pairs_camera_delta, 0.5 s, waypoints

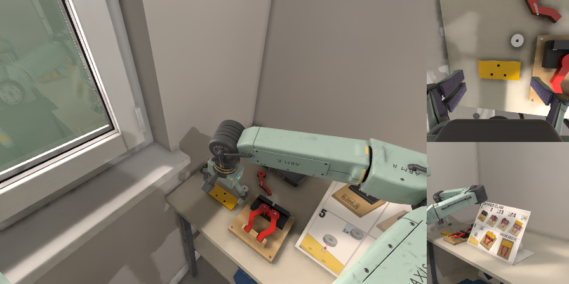R 32 148 622, 0 61 79, 76 51 -40, 120. Base. Camera 571, 0 -77 -64

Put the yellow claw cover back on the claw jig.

position x=+0 y=+37 z=+42 rotation rx=-12.3 ry=-0.2 rz=+0.2 | base forward=+0 left=+0 turn_left=+0.0
